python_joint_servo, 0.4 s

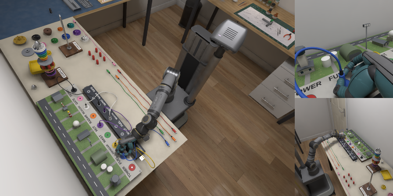R joints -26 22 -1 81 -51 28 125, 643 224 44, 57 55 -61, 70 -72 1, 2, tips 16 29 90, 16 49 92, 5 38 53. Torso joints 231. Base. Camera 805 411 987, -43 -33 -84, -75 65 13
arm.servo_j([-0.460, 0.384, -0.015, 1.407, -0.892, 0.491, 2.188])
arm.gripper.move(0.002)
arm.move_thumb(0.016, 0.029, 0.090)
arm.move_index(0.016, 0.049, 0.092)
arm.move_middle(0.005, 0.038, 0.053)
torso.move(0.231)
base.move(0.000, 0.000, 0.000)

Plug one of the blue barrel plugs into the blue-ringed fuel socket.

arm.servo_j([-0.466, 0.383, -0.020, 1.416, -0.901, 0.487, 2.200])
arm.gripper.move(0.000)
arm.move_thumb(0.016, 0.039, 0.085)
arm.move_index(0.017, 0.040, 0.087)
arm.move_middle(0.005, 0.037, 0.054)
